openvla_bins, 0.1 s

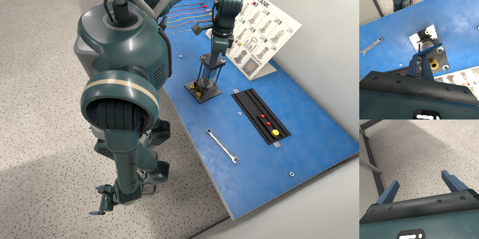R -436 419 988, -87 27 42, 1 -84 55, 110. L 125 -216 722, -8 55 83, 9 -83 56, 12. Base. Camera 1568, 9 -54 -84

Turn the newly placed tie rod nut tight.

128 128 128 128 128 128 255 128 128 128 125 151 162 19 128 128 128
